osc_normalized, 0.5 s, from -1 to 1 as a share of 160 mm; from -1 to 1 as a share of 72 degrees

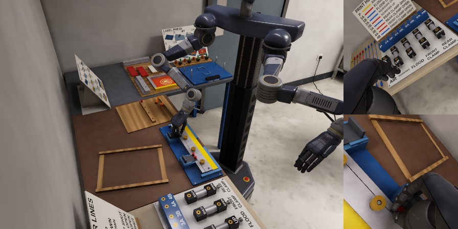R 430 -81 60, -4 0 -100, 99 -16 -4, 0, tips 14 40 123, 23 51 124, 6 59 124, -10 43 56, -22 42 51. L 400 560 274, 0 0 -100, -92 38 0, 96, tips 15 12 123, 21 -106 124, 4 -106 125, -13 -107 122, -28 -104 102. Base. Camera 1257 632 1014, -58 -55 -60, -68 73 -1

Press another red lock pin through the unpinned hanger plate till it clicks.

[0.005, -0.004, 0.015, 0.000, 0.000, 0.000, 1.00, 0.000, 0.000, 0.000, 0.000, 0.000, 0.000, 0.000, 0.000, 0.000, 0.000, 0.000, 0.000, 0.000, 0.000, 0.000, 0.000, 0.000, 0.000, 0.000, 0.000, 0.000, -1.00, 0.000, 0.000, 0.000, 0.000, 0.000, 0.000, 0.000, 0.000, 0.000, 0.000, 0.000, 0.000, 0.000, 0.000, 0.000, 0.000, 0.000, 0.000]
